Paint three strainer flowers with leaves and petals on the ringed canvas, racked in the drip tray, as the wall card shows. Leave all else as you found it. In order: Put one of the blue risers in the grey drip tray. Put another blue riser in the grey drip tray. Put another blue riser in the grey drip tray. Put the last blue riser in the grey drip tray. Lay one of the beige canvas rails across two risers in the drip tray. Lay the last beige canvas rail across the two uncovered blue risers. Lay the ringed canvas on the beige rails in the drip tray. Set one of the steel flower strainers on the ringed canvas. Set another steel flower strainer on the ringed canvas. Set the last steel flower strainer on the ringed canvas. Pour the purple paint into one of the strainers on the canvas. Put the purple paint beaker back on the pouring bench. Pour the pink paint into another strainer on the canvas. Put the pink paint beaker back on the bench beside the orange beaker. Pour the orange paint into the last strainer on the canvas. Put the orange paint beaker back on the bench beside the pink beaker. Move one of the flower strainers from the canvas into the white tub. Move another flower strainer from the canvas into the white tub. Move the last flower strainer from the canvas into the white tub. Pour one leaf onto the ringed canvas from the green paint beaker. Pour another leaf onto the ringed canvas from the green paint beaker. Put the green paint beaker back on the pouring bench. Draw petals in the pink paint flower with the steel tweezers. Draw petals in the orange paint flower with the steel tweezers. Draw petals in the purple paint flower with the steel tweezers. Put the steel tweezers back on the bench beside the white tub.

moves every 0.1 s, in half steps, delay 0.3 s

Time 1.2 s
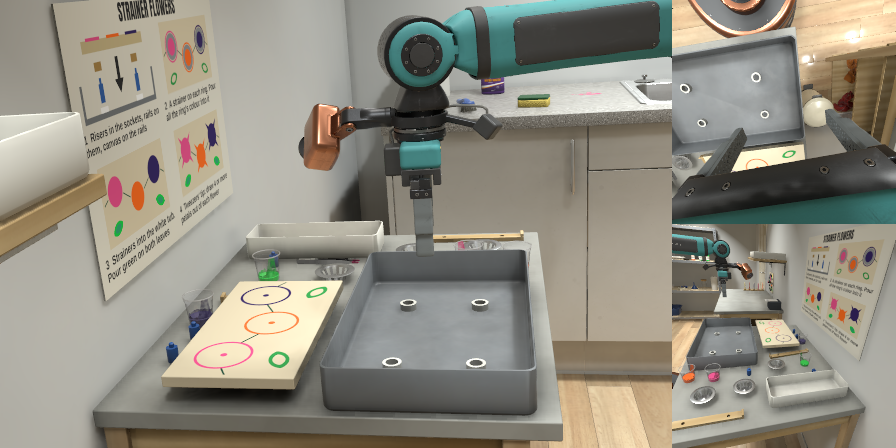C517 R522580502500600499488499401110

R513454632
R516452632
R516454632503502500500
R514452630
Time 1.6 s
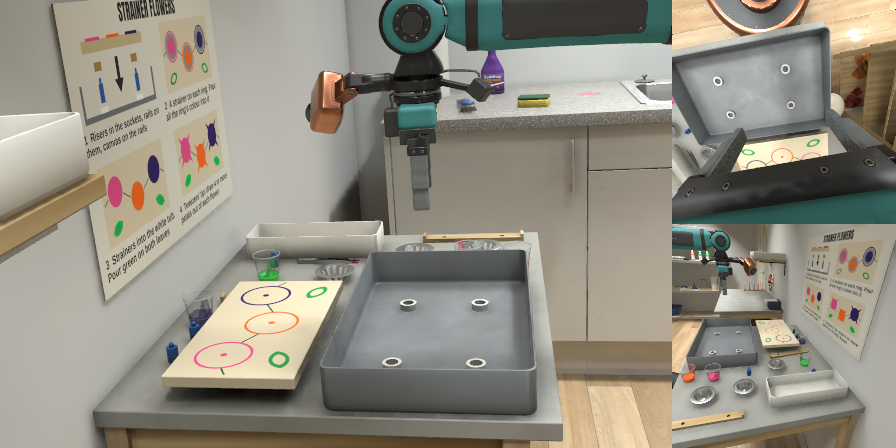C517 R524572524500600499486499401110

R513454632503502500500
R513454632501502499500
R513454632501504499500
R513452632
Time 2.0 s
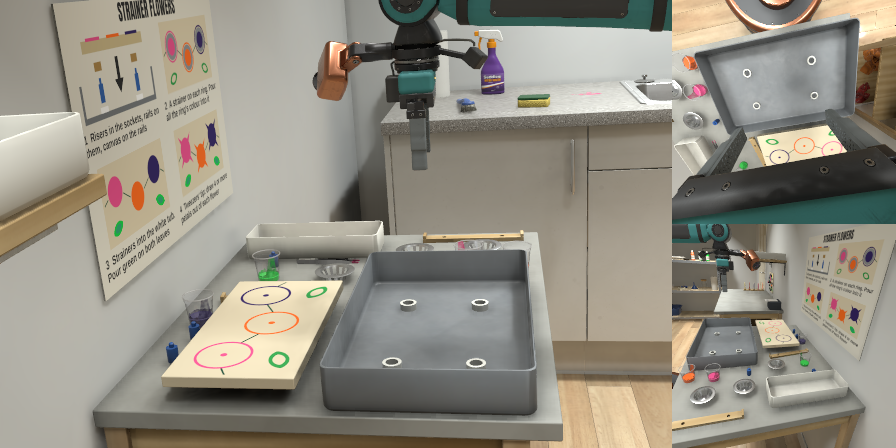C517 R527564547500600499485499401110

R513454632
R513454632501502501500
R514454633
R514452630503504500500
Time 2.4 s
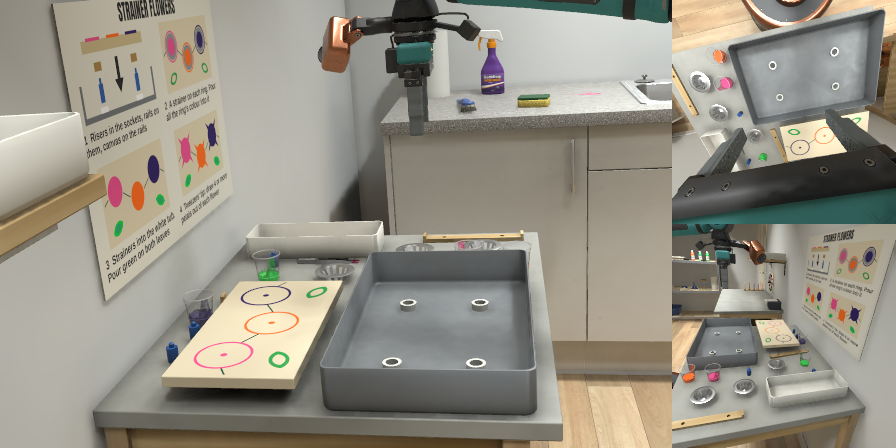C517 R529556569500600499483499401110

R514454627
R514456624501504499500
R513462609
R510468586
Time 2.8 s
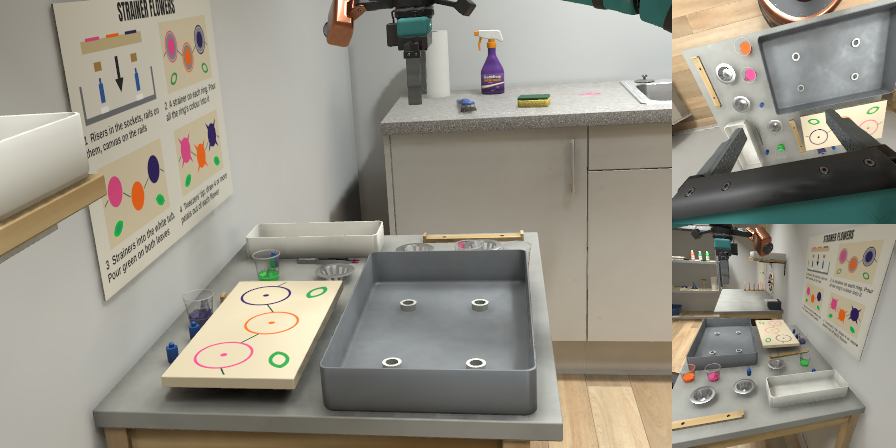C517 R531548592499600499482499402110

R506478554
R504486524
R504494507
hold
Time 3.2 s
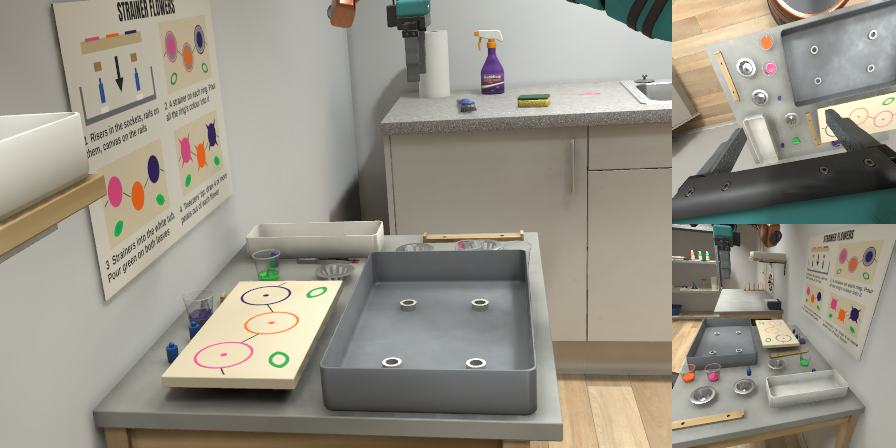C517 R532543609500600499481499402110

hold
hold
hold
hold
hold
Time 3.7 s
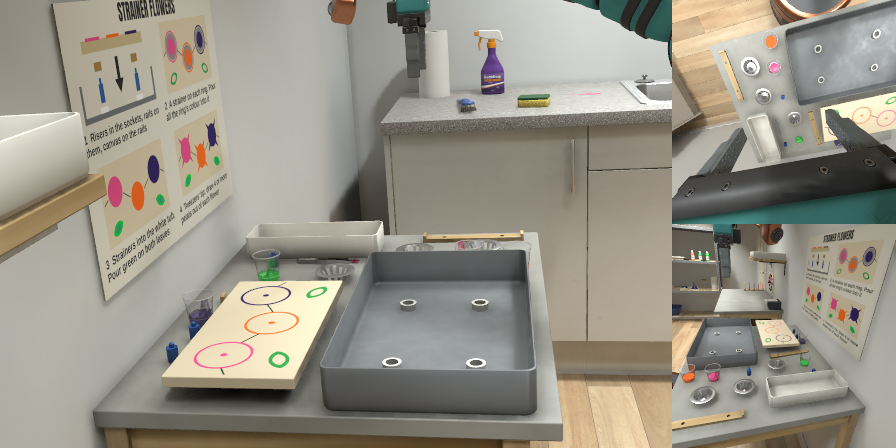C517 R533543610500600500481500402110

R501496496
R503494494
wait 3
R497524500500504500493
R494554503500506500482
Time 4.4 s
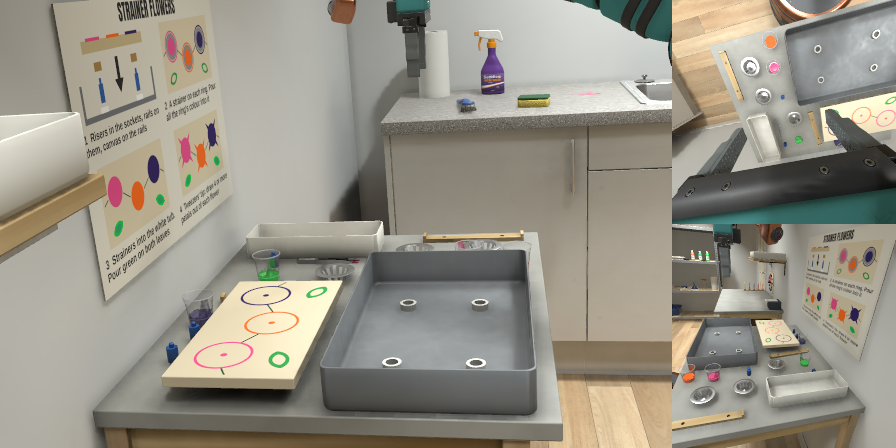C517 R533542609500600500481500402110

R487592507500510500500
R484612507500514500489
R482626507500516500500
R482630507501516501489
R482632510501514501500
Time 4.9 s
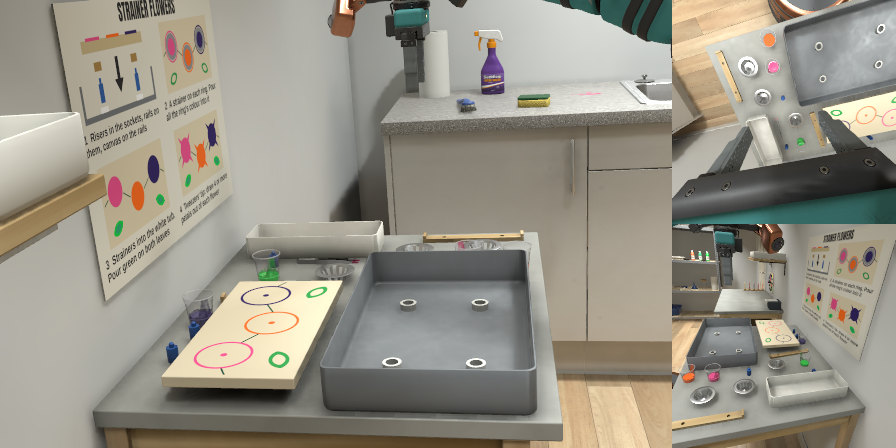C517 R531553610500600499477499403082

R482630510501514501489
R482630510500516500500
R480632508500516500489
R480632508500516500500
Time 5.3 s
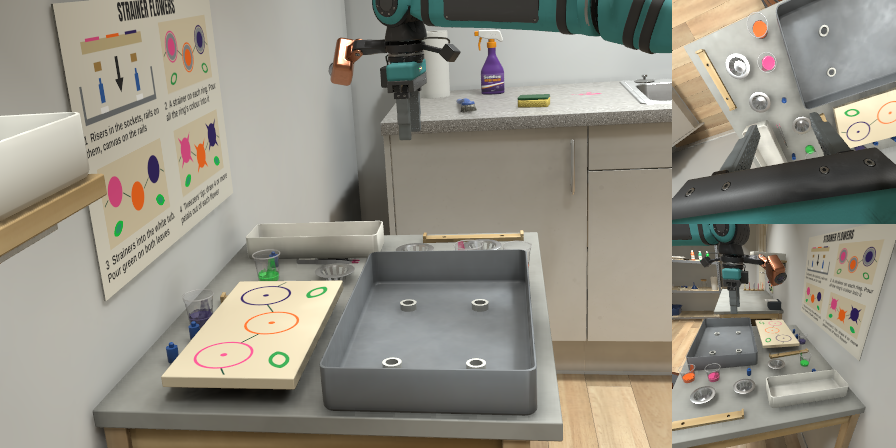C517 R528576612500600500467500405061

R480632508501514501490
R480628508501514501500
R483620508501514501495
R486598506500512500500
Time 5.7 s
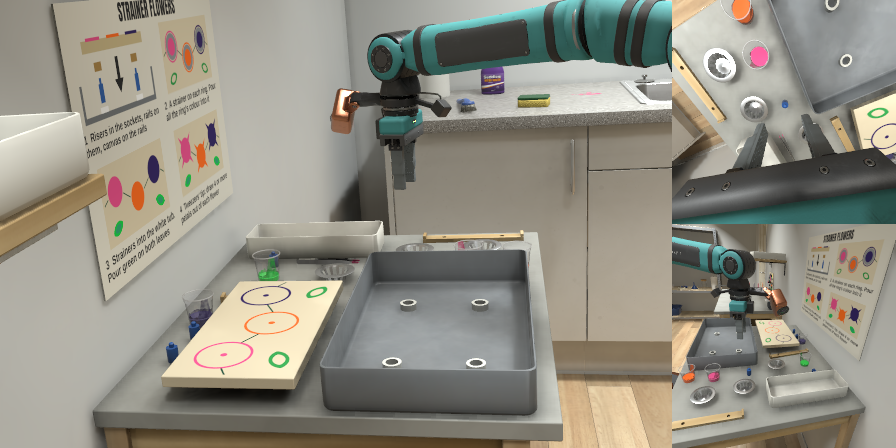C517 R524599614500600499459499409039

R490574504500510500500
R496542501
hold
hold
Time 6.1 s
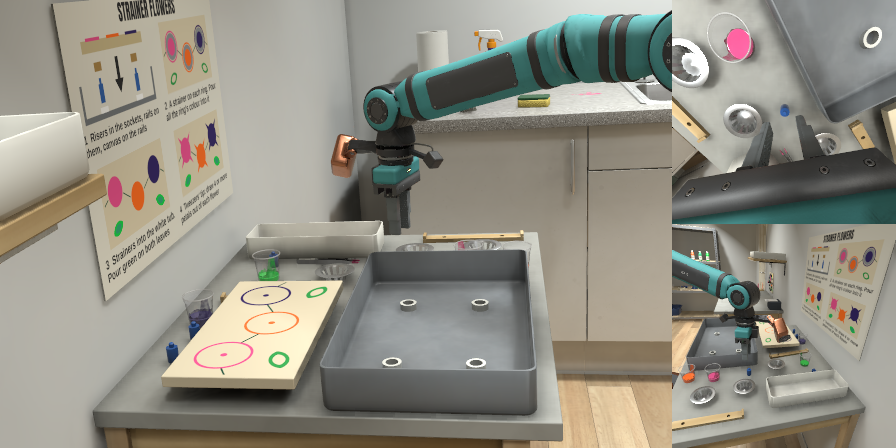C517 R521620616500600499451499413033

hold
hold
hold
hold
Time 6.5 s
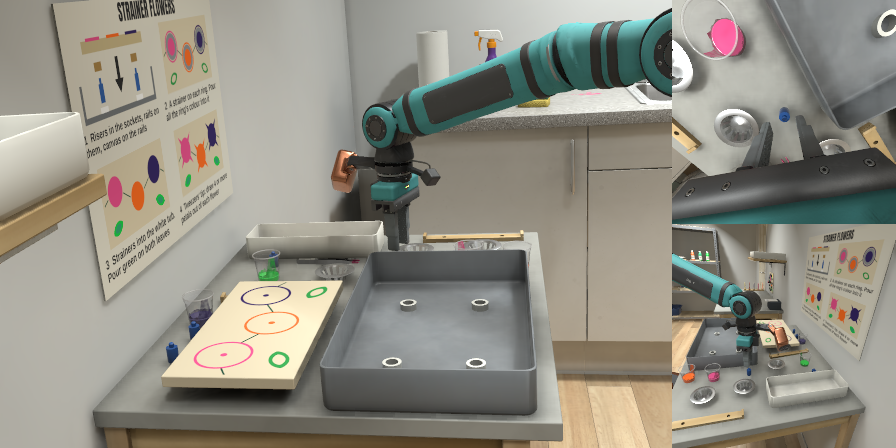C517 R520624616500600500450500413033

R499518499
R496540499501498499500
R497554500
R497552500
R501532499501500501500
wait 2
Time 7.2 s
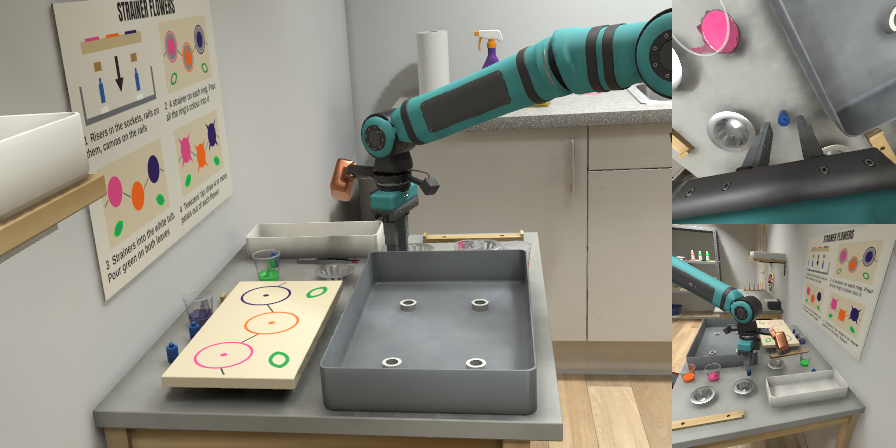C517 R519631616501600500451500413033

R501496499
R500496500500500500467
hold
hold
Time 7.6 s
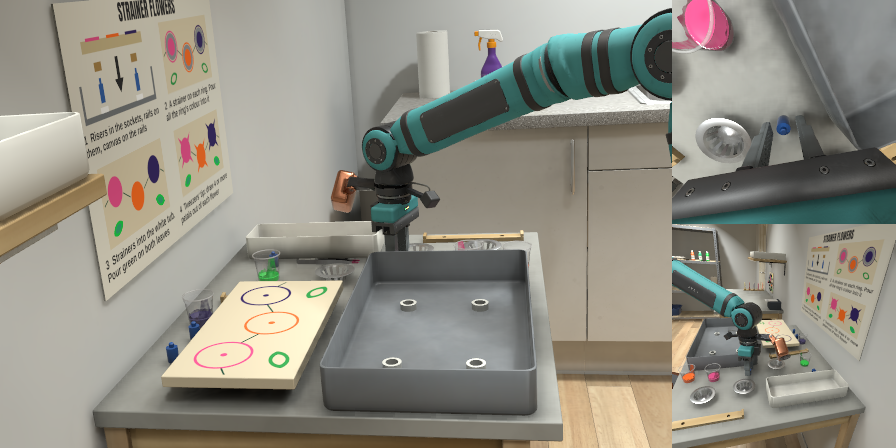C517 R520634616500600500451500413033

hold
R503498497
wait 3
R501470499
R501440496
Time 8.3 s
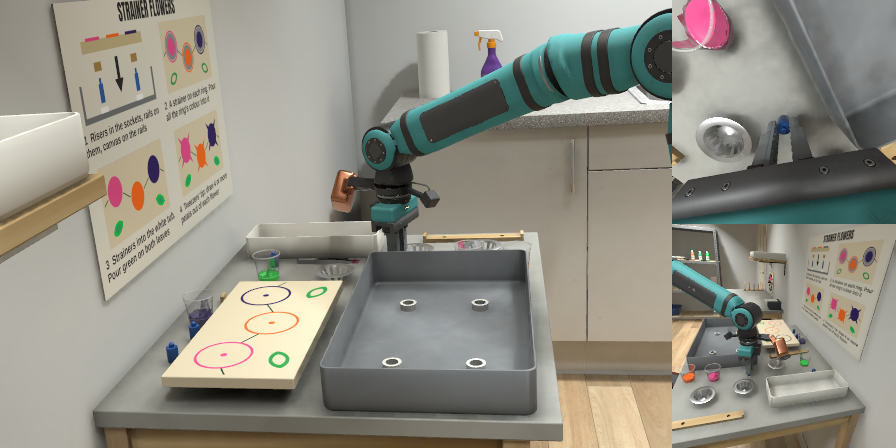C517 R519634616500600500451500413016

R504406484500498500500
R507392467500496500500
R513398439500492500500
R517412412500488500500
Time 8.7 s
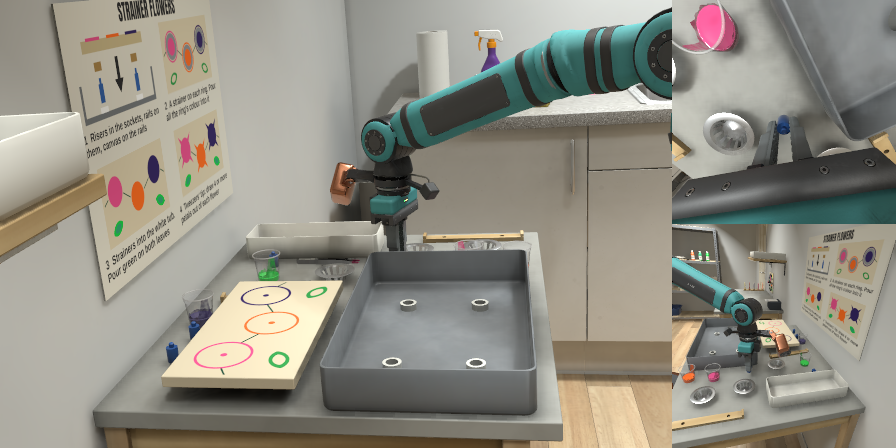C517 R520626616500600500451500413016

R521436388500484500500
R524454377500482500500
R524468371500482500500
R525476370499482501500
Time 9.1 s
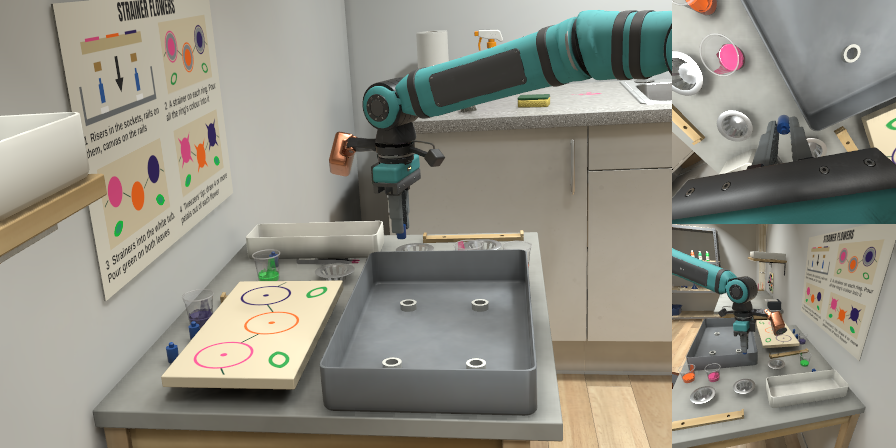C517 R522611603500600501456501410016

R525482367497482500500
R525488367497482500500
R525494367499482499500
R525502367500482500500
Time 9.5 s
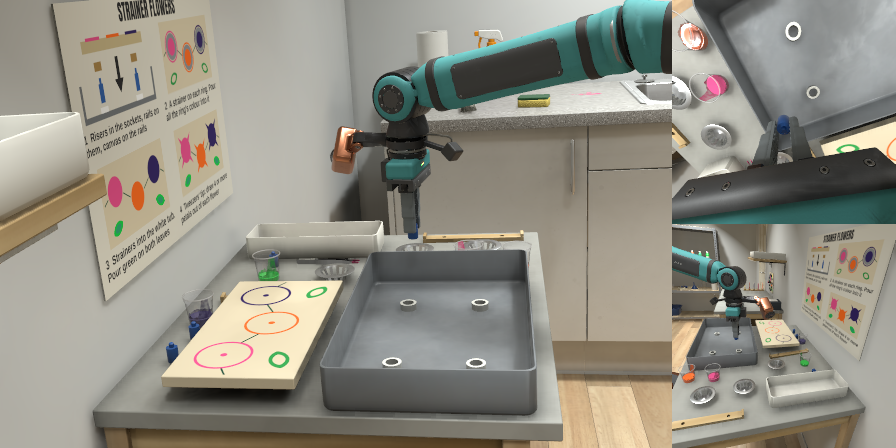C517 R526606581500600501467501406016

R525510367499482501500
R525516367499480501500
R525522370497480500500
R524528371497482500500
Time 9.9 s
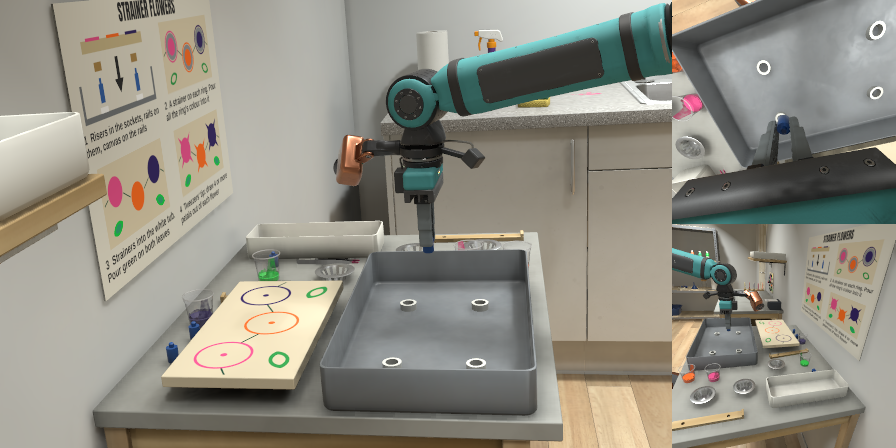C517 R530606558500600501477501403016

R525536373497482500500
R524540374499482501500
R523542378499484501500
R521540385499484501500
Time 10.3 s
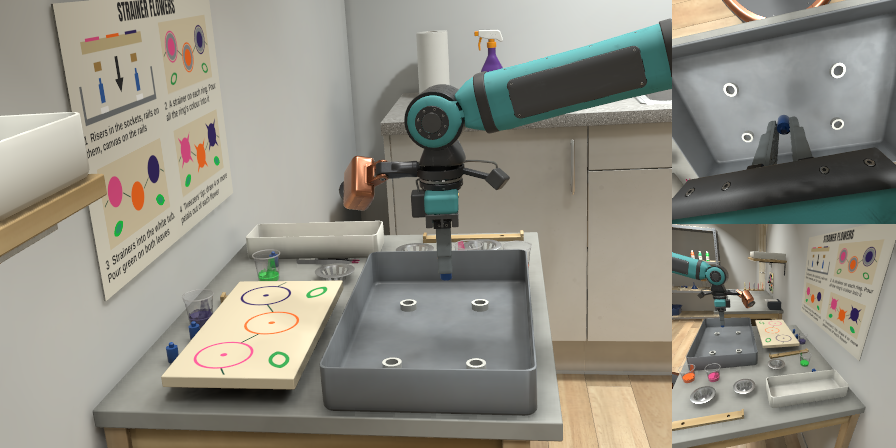C517 R534611536500600501489501401016

R518536405497488500500
R514528429499490499500
R508516458
hold
